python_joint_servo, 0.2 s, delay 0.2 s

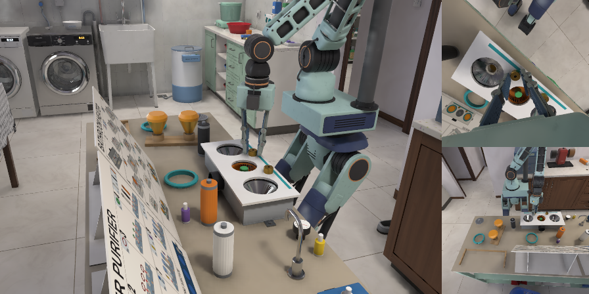R joints -89 36 -67 126 46 49 116, 347 208 919, 0 0 -100, -83 56 0, 28. Torso joints 352. Base. Camera 753 1117 1361, -29 -86 -41, -95 31 2
arm.servo_j([-1.551, 0.629, -1.174, 2.192, 0.802, 0.856, 2.023])
arm.gripper.move(0.028)
torso.move(0.352)
base.move(0.000, 0.000, 0.000)

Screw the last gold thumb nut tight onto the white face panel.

arm.servo_j([-1.523, 0.589, -1.129, 2.192, 0.752, 0.827, 1.855])
arm.gripper.move(0.037)
